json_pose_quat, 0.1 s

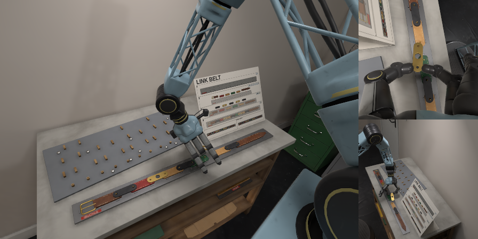R 518 -186 62, -27 -42 -87, -91 41 8, 18, tips 0 -23 158, 30 113 166, 0 18 161, -30 113 166. Camera 161 298 633, 57 -57 -59, -67 -74 6
{"arm": {"position": [0.518, -0.186, 0.062], "rotation": [0.237, 0.533, -0.806, 0.107], "gripper": 0.018, "thumb": [0.000, -0.023, 0.158], "index": [0.030, 0.113, 0.166], "middle": [0.000, 0.018, 0.161], "ring": [-0.030, 0.113, 0.166]}}

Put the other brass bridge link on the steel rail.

{"arm": {"position": [0.495, -0.197, 0.045], "rotation": [0.247, 0.598, -0.749, 0.143], "gripper": 0.003, "thumb": [0.000, -0.018, 0.156], "middle": [0.000, 0.010, 0.156], "ring": [-0.030, 0.112, 0.166]}}
